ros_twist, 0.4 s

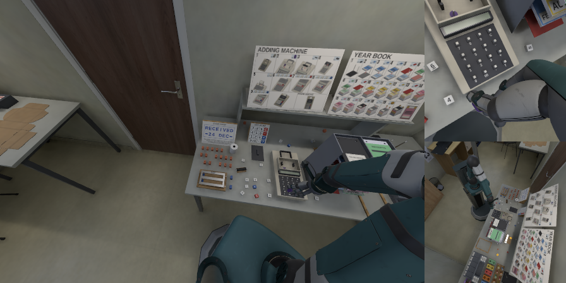R 387 38 163, -47 38 -80, 62 -50 -60, 0, tips 49 49 118, 21 48 122, 6 38 106. Base. Camera -3 218 851, 46 36 -81, 62 -79 0

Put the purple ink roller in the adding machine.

twist: {linear: {x: 0.237, y: 0.046, z: -0.058}, angular: {x: -0.01, y: -0.03, z: 1.20}}
gripper: {position: 0.000}
thumb: {thumb_x: 0.000, thumb_y: 0.000, thumb_z: 0.000}
index: {index_x: 0.000, index_y: 0.000, index_z: 0.000}
middle: {middle_x: 0.000, middle_y: 0.000, middle_z: 0.000}
cmd_vel: {linear: {x: 0.000, y: 0.000}, angular: {z: 0.000}}
